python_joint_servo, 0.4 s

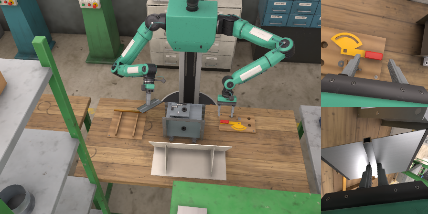R joints 29 37 -31 127 -157 94 -67, 579 -231 147, 66 0 -75, 70 37 62, 14. L joints 99 51 -123 119 -126 58 82, 566 248 74, 42 0 -91, 0 -100 0, 68. Torso joints 682. Base. Camera 1870 55 1579, -66 -11 -75, -12 99 -4
right.servo_j([0.502, 0.647, -0.540, 2.222, -2.739, 1.648, -1.178])
right.gripper.move(0.014)
left.servo_j([1.737, 0.888, -2.149, 2.085, -2.194, 1.019, 1.433])
left.gripper.move(0.068)
torso.move(0.682)
base.move(0.000, 0.000, 0.000)

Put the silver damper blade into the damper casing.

right.servo_j([0.577, 0.655, -0.683, 2.304, -2.799, 1.692, -0.731])
right.gripper.move(0.000)
left.servo_j([1.735, 0.888, -2.149, 2.084, -2.196, 1.018, 1.434])
torso.move(0.683)
